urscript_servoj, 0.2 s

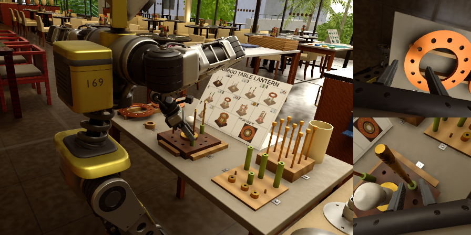R joints 96 -10 -127 116 -112 92 -11, 321 -46 833, 50 -39 -77, -62 -79 0, 32. L joints 100 100 -124 128 -106 72 -58, 261 396 832, 0 0 -100, 100 2 0, 60. Torso joints 397. Base. Camera -325 -745 1297, 58 72 -38, 79 -61 7
servoj([1.6750, -0.1667, -2.2178, 2.0213, -1.9507, 1.6078, -0.1973]) # right
rq_move(182) # right
servoj([1.7404, 1.7517, -2.1560, 2.2286, -1.8583, 1.2600, -1.0164]) # left
rq_move(115) # left
set_torso([0.397])
set_base([0.000, 0.000, 0.0000])

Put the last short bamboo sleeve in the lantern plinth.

servoj([1.7503, -0.0916, -2.1100, 2.0740, -1.8492, 1.6224, -0.2332]) # right
servoj([1.7405, 1.7509, -2.1560, 2.2289, -1.8584, 1.2603, -1.0152]) # left
set_base([0.000, 0.000, 0.0002])
